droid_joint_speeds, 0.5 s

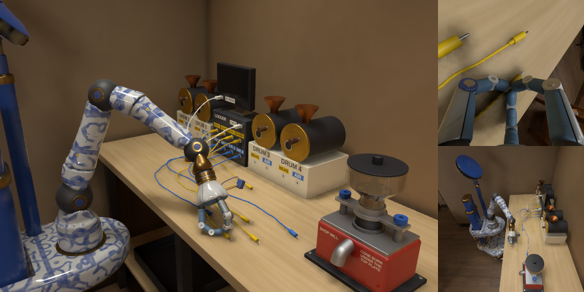R joints -1 17 -47 112 -30 34 133, 354 -407 7, -4 -62 -79, -89 -34 31, 6, tips 0 -12 132, 9 5 131, -9 6 132. Torso joints 277. Base. Camera -171 -1165 599, 52 78 -34, 83 -56 -1

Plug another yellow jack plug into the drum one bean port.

[-0.07, -0.11, -0.02, -0.03, -0.04, 0.12, -0.02, 1.00, 0.000, 0.007, -0.005, 0.000, 0.000, 0.000, 0.006, -0.004, -0.005, 0.000, 0.000, 0.000, 0.000]
